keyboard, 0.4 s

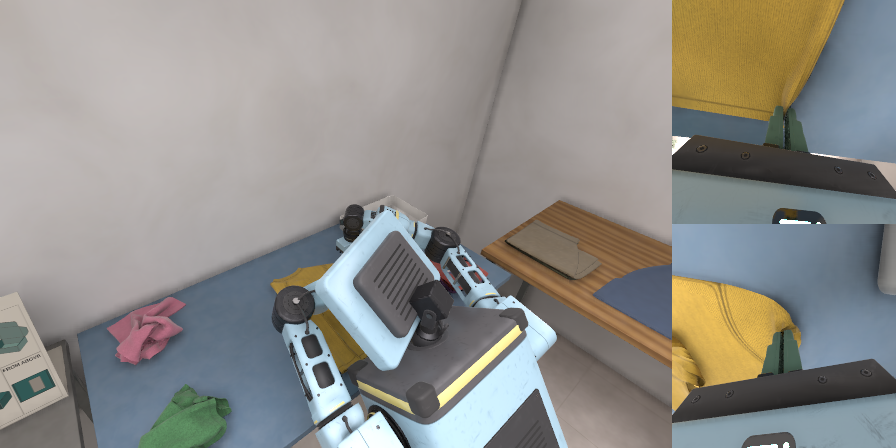R 75 870 989, -1 100 3, 80 -1 60, 3. L 196 884 705, 4 100 2, 80 -5 60, 5. Base. Camera 911, 1 57 82, 100 -2 0

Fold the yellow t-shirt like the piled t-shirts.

R> a21 r44 s16 i2 j2 z3 L> a11 r22 s8 i2 l5 z2
